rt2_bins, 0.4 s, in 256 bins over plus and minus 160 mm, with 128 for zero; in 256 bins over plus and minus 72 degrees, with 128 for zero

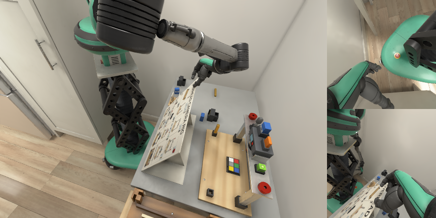R 253 -341 1121, -28 22 -94, 37 92 11, 21, tips 15 22 124, 15 73 125, 6 44 74, -10 40 66, -21 39 60. L 70 271 516, -64 5 -76, -74 23 64, 96, tips 15 12 123, 21 -106 124, 4 -106 125, -13 -107 122, -28 -104 102. Base. Camera -77 -771 1484, 28 64 -72, 92 -38 3

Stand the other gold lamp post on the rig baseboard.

0 193 148 127 138 141 104 199 128 128 128 128 128 128 128 128 128 128 128 128 128 128 128 128 128 128 128 128 128 0 128 128 128 128 128 128 128 128 128 128 128 128 128 128 128 128 128 128
